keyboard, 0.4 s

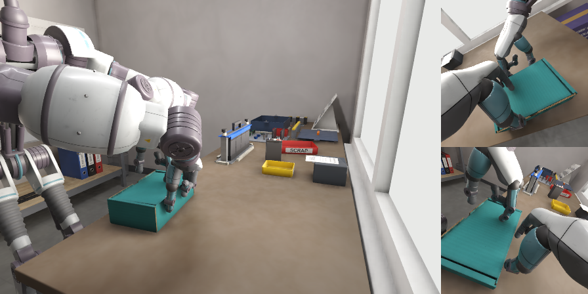R -116 308 620, -24 97 8, 31 0 95, 42, tips 22 15 153, 22 101 155, 8 54 93. L -200 266 706, -19 98 -4, -93 -17 32, 51, tips 22 -7 153, 22 -103 155, 9 -54 92. Base. Camera 364, 0 26 97, 100 0 0

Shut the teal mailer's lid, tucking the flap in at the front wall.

R> x1 index 0 -1 0 L> d1 r8 k1 l1 z10 index 0 -3 0
